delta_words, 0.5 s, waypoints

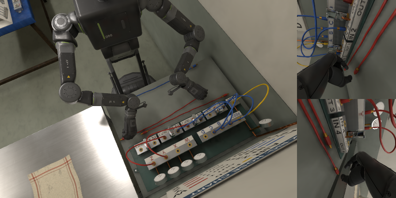R -201 1026 188, -60 73 -34, 46 -3 -89, 11, tips 15 29 124, 15 65 126, 6 43 74, -10 40 66, -21 39 60. L 261 1028 441, 57 74 36, -54 2 84, 10, tips 15 -29 125, 15 -65 125, 6 -44 74, -10 -40 66, -22 -39 60. Base. Camera 1076, -6 93 37, 100 7 0

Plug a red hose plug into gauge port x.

R left 6 down 3 near 4 ccw 2 tipleft 3 close 1t500500500i500500500m500500499r500499500l500500500 L right 2 down 3 away 1 tipaway 3 cw 1 tipright 2 close 1t500500500i500500500m500500500r500500500l501500499 B500500500
